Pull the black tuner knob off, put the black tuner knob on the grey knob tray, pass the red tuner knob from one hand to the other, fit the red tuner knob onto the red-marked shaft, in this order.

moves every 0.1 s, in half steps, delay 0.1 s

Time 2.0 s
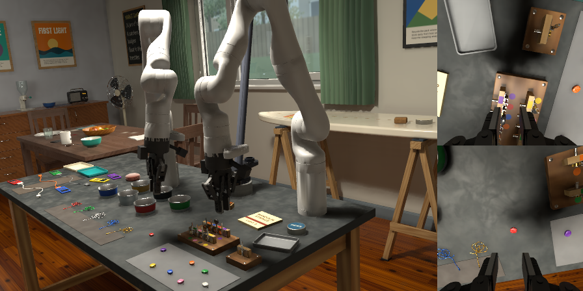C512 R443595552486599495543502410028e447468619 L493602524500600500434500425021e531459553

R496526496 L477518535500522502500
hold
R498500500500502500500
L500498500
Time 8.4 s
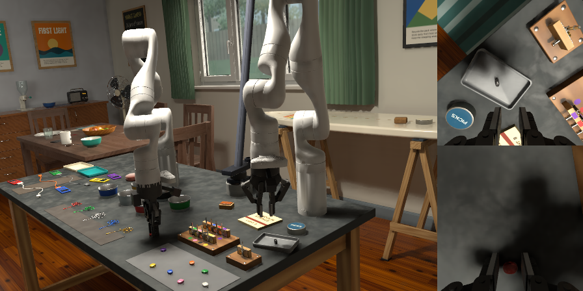C512 R440625548500600500539500408016e437484598 L522604517497599510400498495020e552458540

hold
hold
hold
R500488500498496500500 L480494503506510506500
R502472500496492500500 L456488508514520509500
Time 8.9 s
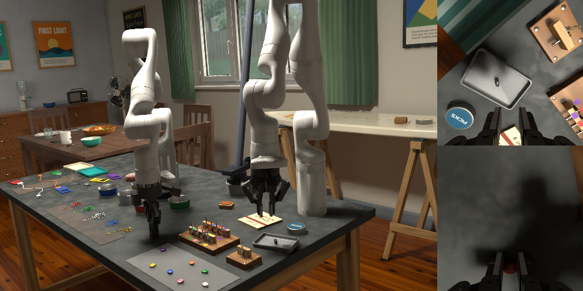C512 R440625548500600500540500408015e437484598 L522604517497599511400497496020e552458540

R508450496488482498500 L434484509519530513500
R514438497482470499500 L422484511523536515500
R520434493478462501500e497446564 L416482513525538519500
R526436495476458503500 L416480513527536521500
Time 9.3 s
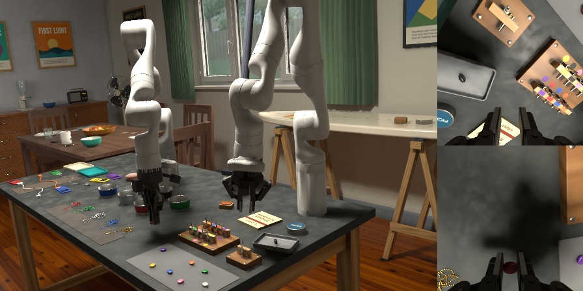C512 R442614548501599489555491417015e435477606 L507601519491596526403486518020e552461532

R532438495474458505500 L416480511525536525500
R534436493474460507500 L416480513525536527500
R536438493476460509500 L416480513523534529500
R536440495476460509500 L414480513523532529500
